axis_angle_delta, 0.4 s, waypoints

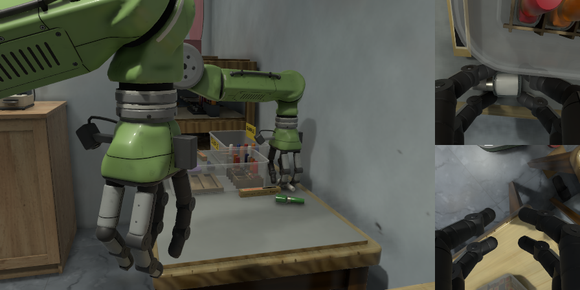R 389 -58 134, -1 0 -100, 17 99 0, 24, tips 18 -20 147, 18 20 147, -18 20 146, -18 -20 146. L 516 536 26, 0 0 -100, -51 86 0, 22, tips 18 18 147, 18 -20 147, -18 -19 147, -18 19 147. Base. Camera 533 -370 337, -21 95 -23, 97 22 1

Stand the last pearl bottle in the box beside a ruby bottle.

right position: 0.0 0.0 0.0; gripper: 2.4; thumb: 0.0 0.0 0.0; index: 0.0 0.0 0.0; middle: 0.0 0.0 0.0; ring: 0.0 0.0 0.0
left position: 0.4 -0.2 0.1; gripper: 2.0; thumb: 0.0 -0.1 -0.1; index: 0.0 0.2 -0.1; middle: 0.0 0.3 -0.1; ring: 0.0 -0.3 -0.1
base: 0.0 0.0 0.0
